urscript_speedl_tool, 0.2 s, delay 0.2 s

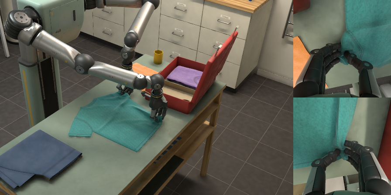R 108 1165 1481, 8 99 12, 55 -14 82, 8, tips 0 -13 145, 23 12 147, 0 12 147, -23 12 147. L -70 1164 1700, -6 100 -8, -77 -9 -64, 7, tips 0 13 145, 23 -12 146, 0 -12 146, -23 -12 146. Base. Camera 1190, 3 58 82, 100 -5 0

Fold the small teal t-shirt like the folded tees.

speedl(in_tool([0.001, -0.001, 0.003, 0.00, 0.00, 0.00]), a=5) # right
rq_move(241) # right
set_thumb([0.000, 0.006, 0.000]) # right
set_index([0.000, -0.008, 0.000]) # right
set_middle([0.000, -0.008, 0.000]) # right
set_ring([0.000, -0.008, 0.000]) # right
speedl(in_tool([0.002, 0.001, 0.003, 0.00, 0.00, 0.00]), a=5) # left
rq_move(240) # left
set_thumb([0.000, 0.000, 0.000]) # left
set_index([0.000, 0.000, 0.000]) # left
set_middle([0.000, 0.000, 0.000]) # left
set_ring([0.000, 0.000, 0.000]) # left
set_base([0.000, 0.000, 0.00])
